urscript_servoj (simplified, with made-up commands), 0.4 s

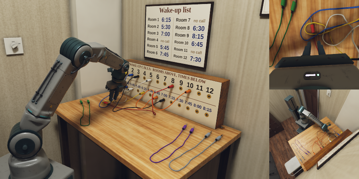R joints 38 29 39 91 2 60 -79, 599 -25 55, 10 33 -94, 96 -28 1, 22. Torso joints 305. Camera -378 -719 497, 83 47 -31, 49 -87 2
servoj([0.6680, 0.5127, 0.6726, 1.5911, 0.0382, 1.0523, -1.3760])
rq_move(203)
set_torso([0.305])

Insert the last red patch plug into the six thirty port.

servoj([0.6526, 0.5979, 0.6804, 1.5827, -0.0118, 1.0364, -1.4881])
